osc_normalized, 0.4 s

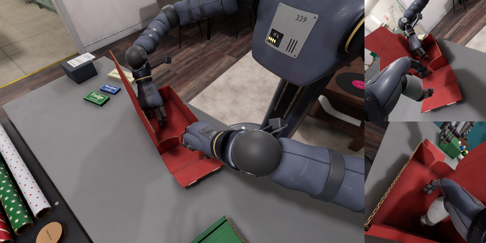R 520 -137 17, 1 0 -100, 8 100 1, 73, tips 15 3 125, 24 91 125, 6 91 125, -10 40 66, -21 39 59. L 488 110 102, 6 -20 -98, -10 97 -21, 36, tips 15 -21 124, 24 -72 126, 6 -72 126, -10 -40 66, -21 -39 59. Base. Camera 644 337 526, -28 -59 -75, -88 47 -5

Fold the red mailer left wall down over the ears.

[0.000, 0.000, 0.000, 0.000, 0.000, 0.000, -0.55, 0.000, 0.000, 0.000, 0.000, 0.000, 0.000, 0.000, 0.000, 0.000, 0.000, 0.000, 0.000, 0.000, 0.000, 0.000, 0.028, 0.201, 0.001, -0.194, 0.024, -0.053, 0.24, 0.000, 0.000, 0.000, 0.000, 0.000, 0.000, 0.000, 0.000, 0.000, 0.000, 0.000, 0.000, 0.000, 0.000, 0.000, 0.000, 0.000, 0.000]
